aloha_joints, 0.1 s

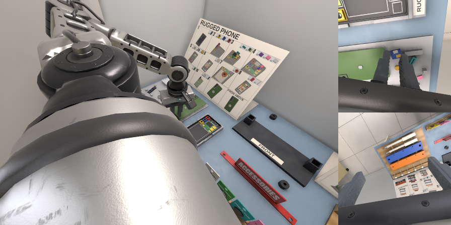R joints 1 131 42 98 -38 115 -143, 273 -297 521, 0 0 -100, 0 100 0, 110. L joints 89 101 -117 126 72 -67 110, 250 410 55, 1 0 -100, -99 14 -1, 17. Torso joints 416. Base. Head 66 49. Camera 71 71 506, 26 60 -76, 92 -40 0
[1.546, 1.771, -2.049, 2.200, 1.259, -1.163, 1.921, 0.16, 0.011, 2.279, 0.741, 1.715, -0.655, 2.006, -2.498, 1.00, 0.416, 0.000, 0.000, 0.000, 1.158, 0.857]

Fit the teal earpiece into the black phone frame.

[1.493, 1.874, -2.067, 2.187, 1.233, -1.095, 1.721, 0.16, 0.011, 2.279, 0.741, 1.715, -0.656, 2.006, -2.498, 1.00, 0.416, 0.000, 0.000, 0.000, 1.156, 0.856]
